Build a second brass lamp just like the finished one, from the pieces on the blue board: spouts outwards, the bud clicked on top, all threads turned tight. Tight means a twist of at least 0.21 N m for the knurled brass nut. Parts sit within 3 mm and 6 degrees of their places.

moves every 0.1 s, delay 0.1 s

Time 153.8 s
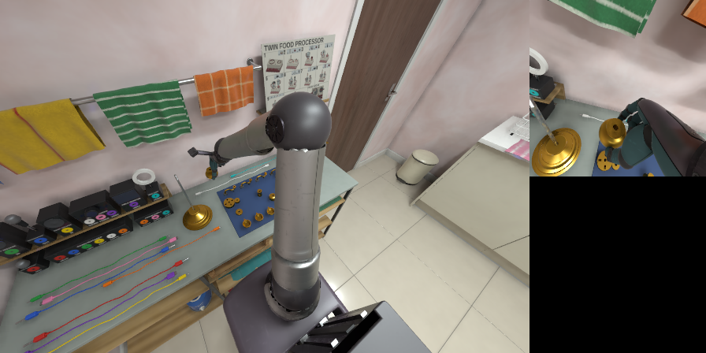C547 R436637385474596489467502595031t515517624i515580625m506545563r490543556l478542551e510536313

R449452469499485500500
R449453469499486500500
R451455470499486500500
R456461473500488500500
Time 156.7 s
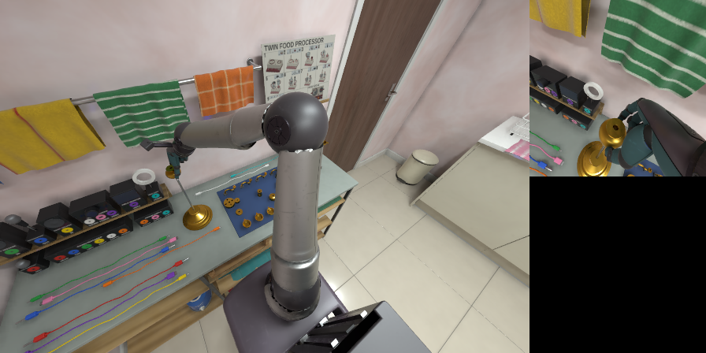C547 R409620369474595481444501583031t515517624i515580625m506545563r490543556l478542551e509536313

hold
hold
hold
hold
R501509500
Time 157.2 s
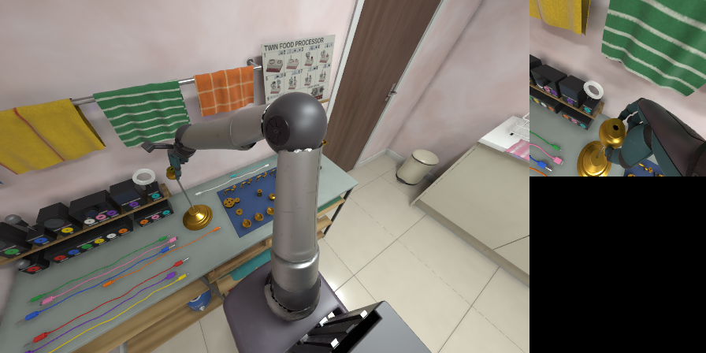C547 R409621369474595481444501583031t515517624i515580625m506545563r490543556l478542551e509536313

R501520500
R501536500
R501547499
R502556499t501522496
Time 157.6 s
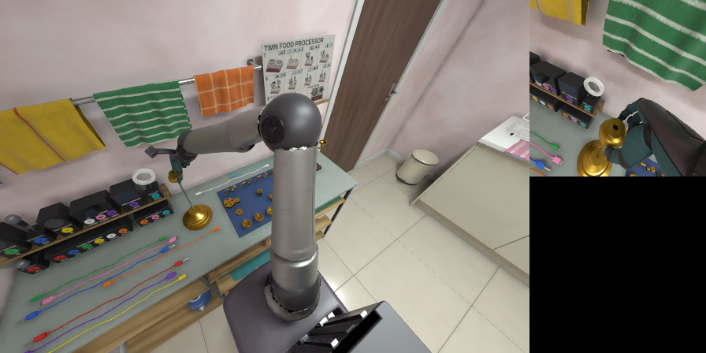C547 R409627369474595481444501583031t515517624i515580625m506545563r490543556l478542551e507537315

R502559499
R502561499
R501562499
R501562499
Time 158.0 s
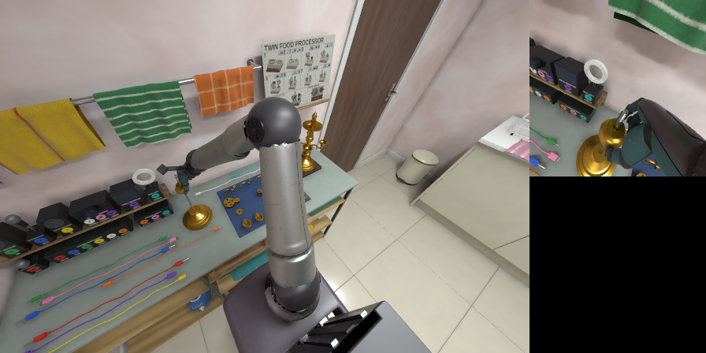C547 R409646369474595481444501583031t514517624i515580625m506545563r490543556l478542551e501541321

R502562499
R502561499
R502560499
R502554499
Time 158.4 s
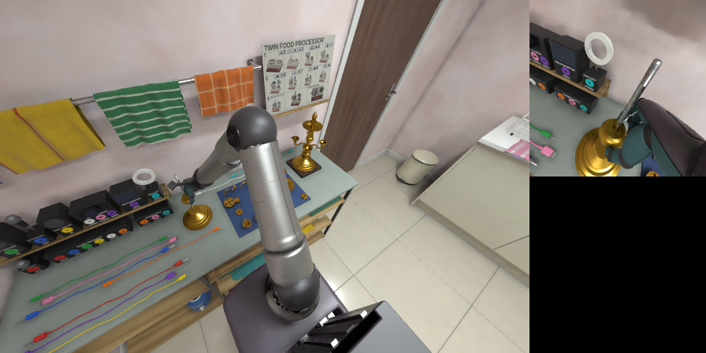C547 R409665369474594481444501583031t514517624i515580625m506545563r490543556l478542551e491548327

R502547499
R502535499
R502525499t503522495
R501514500
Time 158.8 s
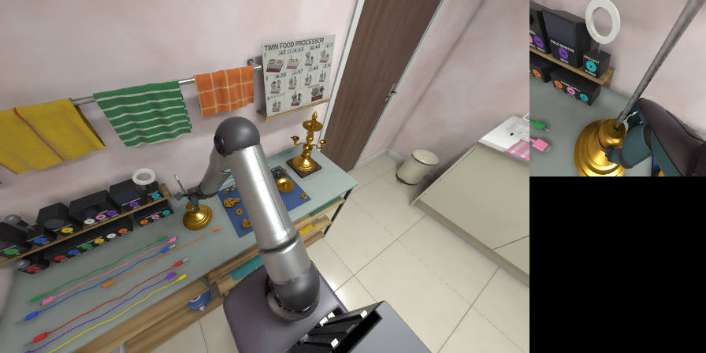C547 R409680369474595481444501583031t514517624i515580625m506545563r490543556l478542551e482556332

hold
hold
hold
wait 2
R502500499t502517497i502483498
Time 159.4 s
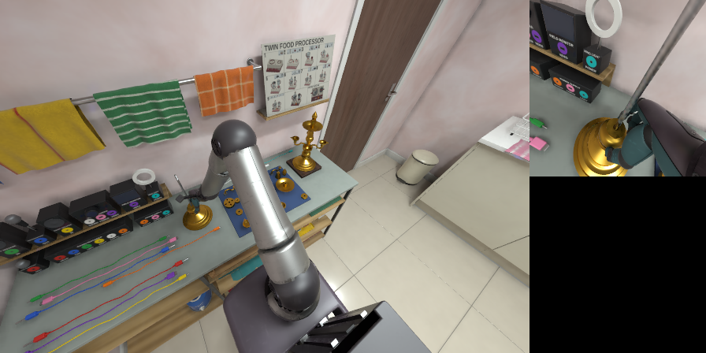C547 R409682369474595481444501583031t515517624i515580625m506545563r490543556l478542551e480559333

Rt501506500i501494500
Rt500499500i500501500
Rt500497500i500503500
Rt500495500i500505500
Rt500489500i500509500m500499505r500498504l501498502
Rt500492500i500506500m500500506r500499504l500499503
Ri500501500m500500506r500498507l501498506
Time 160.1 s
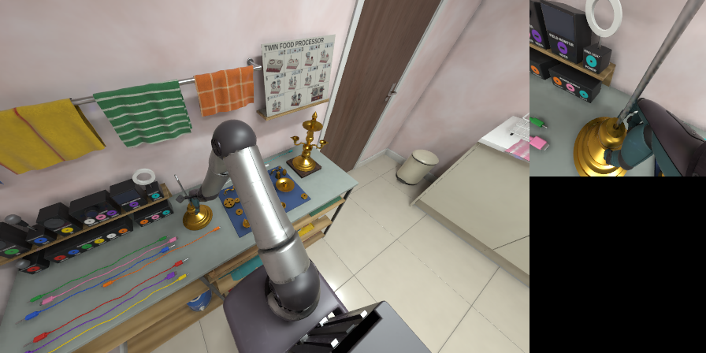C547 R410683369474595481444501583040t515511625i515586626m506544564r490542557l478542551e479559333

Rm500500506l500499504
Rm500499505r500500503
Rt500501500r500500502l500500502
Rt500501500m500500502r500500502
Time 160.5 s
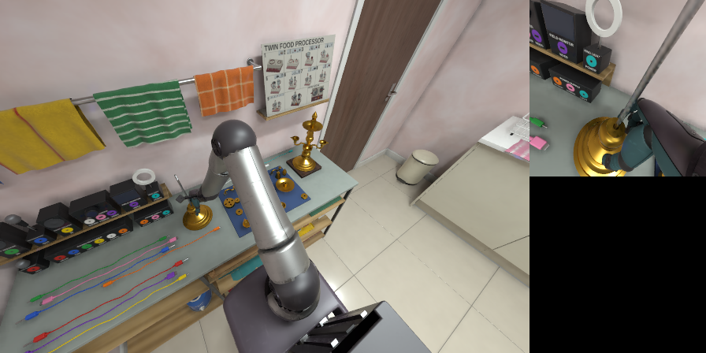C547 R410683369474595481444501583045t515506624i515588626m506543573r490541563l478540557e479559333

hold
Rr500500502l500500501
hold
R502498500l500500501
R506494504
R514489508
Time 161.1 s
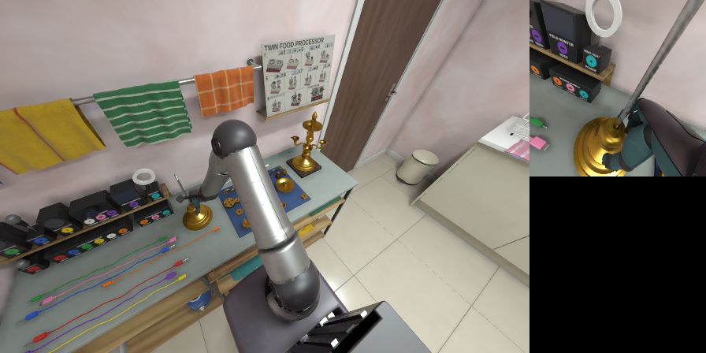C547 R410683369474595481444501583044t515506624i515588626m506544574r490541566l478540559e480559333

R526487513500501500500
R540488516501502499500
R552496513502503497500e526489501
R560506508503505495500
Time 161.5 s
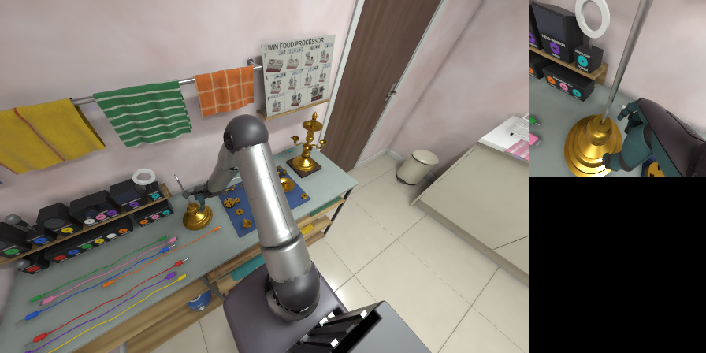C547 R417679373474595482445501583044t515506624i515588626m506544574r490541566l478540559e486557335

R564515502504506494500
R566519499504507494500
R567521498505508493500
R567521497505508493500
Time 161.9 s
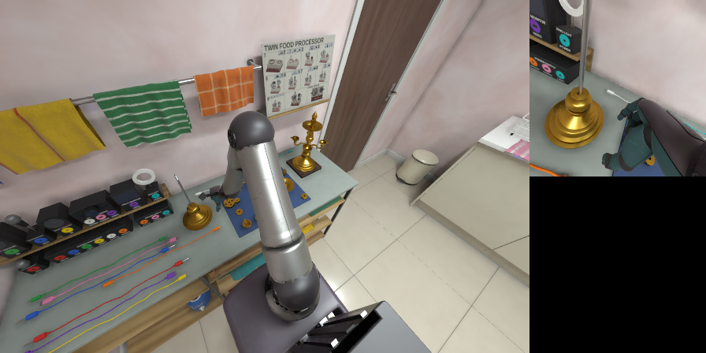C547 R436684375478597487450500587044t515506624i515588626m506544574r490541566l478540559e489554334

R564522497505508493500
R559523497504507493500
R547523498503505494500
R533521499502504496500
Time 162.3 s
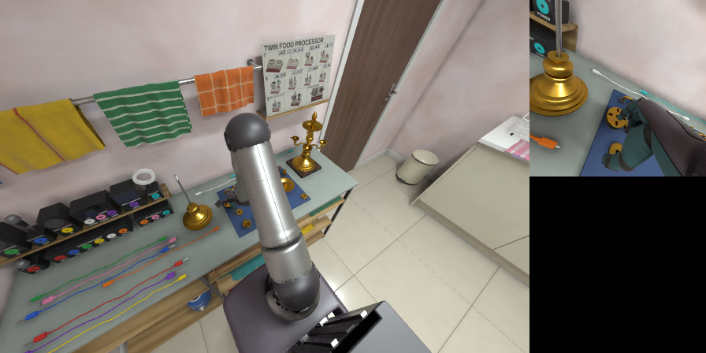C547 R456691374485599493457499590044t515506624i515588626m506544574r490541566l478540559e487555334

R519515499
R509509499
hold
hold
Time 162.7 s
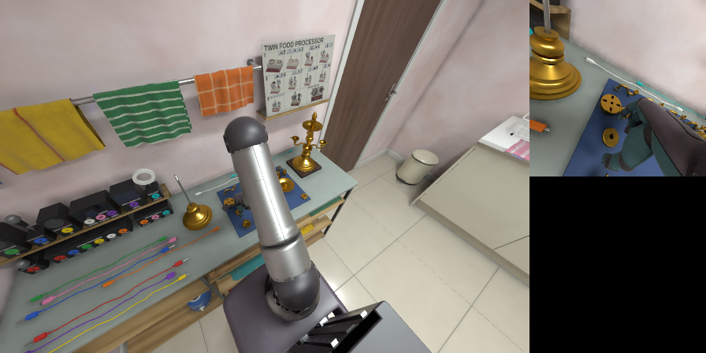C547 R462695374487599495459499591044t515506624i515588626m506544574r490541566l478540559e485559336

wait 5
R500499499
hold
hold
hold
R501502500t500504500i500495500
R501504500i500491500
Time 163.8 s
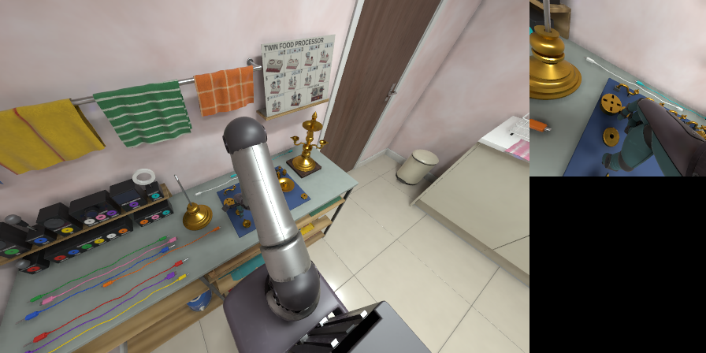C547 R462696374487599495459499591044t515506624i515587626m506544574r490541566l478540559e485559337

R501506500t500504500i500496500
R501508500t500504500i500495500
R501511500
R501514500t500504500
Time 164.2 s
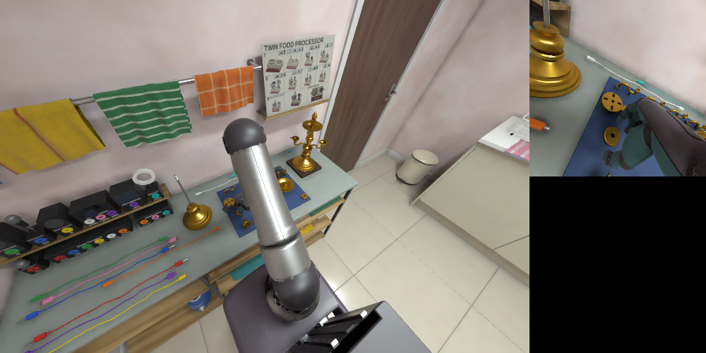C547 R462698374487599495459499591035t515511624i515580626m506544574r490541566l478540559e484560338

R501512499t500499500
Rt501507499i501492499m500500499r500500499
Rt500502500i500500499m499500500r500499500
Ri500502500m499500500
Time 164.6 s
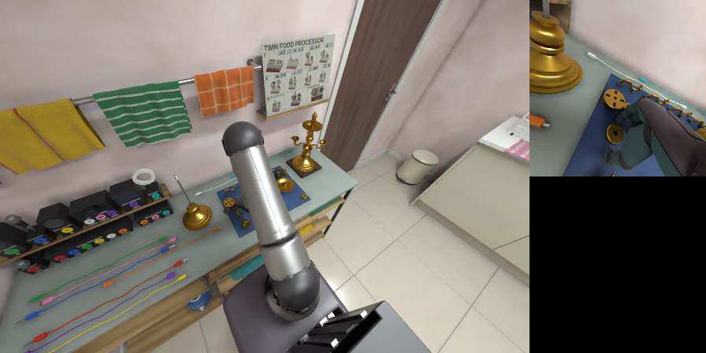C547 R462701374487599495459499591030t515514624i516575625m506544574r490541566l478540559e483564340

Rm500500501
hold
Rt500505500i500495500
Ri500495500
Ri500495500
